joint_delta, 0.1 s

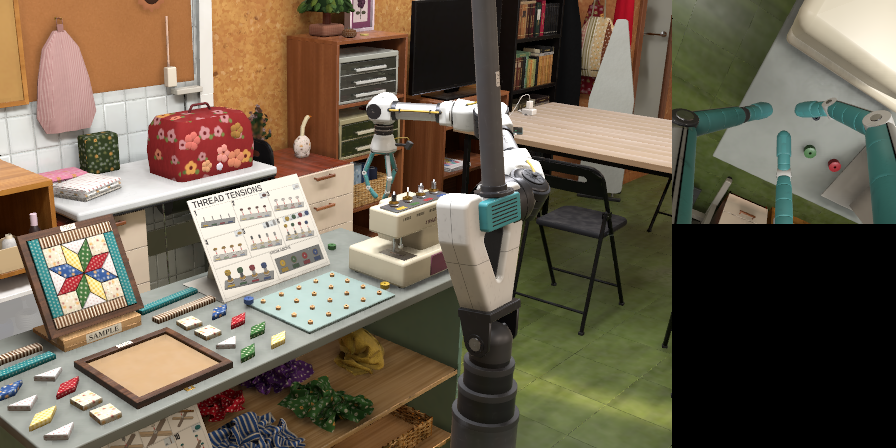R joints 123 45 -116 71 109 -88 -69, 704 -420 940, 0 0 -100, -1 100 0, 26, tips 0 -20 199, 17 10 199, -17 10 199. Torso joints 238. Base. Camera -963 1562 1717, 65 -69 -32, -72 -69 1

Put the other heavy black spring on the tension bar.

R453477510531484549485501t500500500i500500500m500500500 B500500500
